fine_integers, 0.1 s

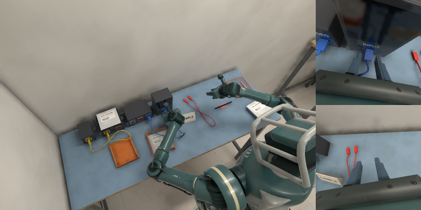R 593 -106 133, 62 14 -78, 23 -97 0, 33. L 616 190 49, 69 0 -72, 0 -100 0, 34. Base. Camera -18 480 1196, 52 -19 -83, -40 -92 -4
59266,-10599,13329,-28709,-3301,-10215,3277,61581,18991,4900,-29130,-48,-11655,3376,0,0,0

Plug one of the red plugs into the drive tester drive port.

59776,-7675,12229,-28669,-3423,-10201,3277,59408,19070,7690,-29200,446,-11888,3376,2,-1,0
